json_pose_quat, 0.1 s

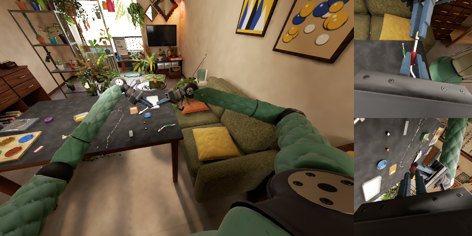R 756 -195 209, 41 80 -44, -48 60 64, 12. L 785 -142 191, -42 -69 -60, -87 48 6, 12. Camera 142 -39 599, 71 -32 -63, -41 -91 0
{"right": {"position": [0.756, -0.195, 0.209], "rotation": [0.310, -0.128, 0.838, 0.429], "gripper": 0.012}, "left": {"position": [0.785, -0.142, 0.191], "rotation": [0.399, 0.465, -0.763, 0.206], "gripper": 0.012}}

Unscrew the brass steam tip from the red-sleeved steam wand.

{"right": {"position": [0.756, -0.196, 0.209], "rotation": [0.408, -0.332, 0.780, 0.338], "gripper": 0.000}, "left": {"position": [0.784, -0.142, 0.191], "rotation": [0.400, 0.463, -0.764, 0.205], "gripper": 0.000}}
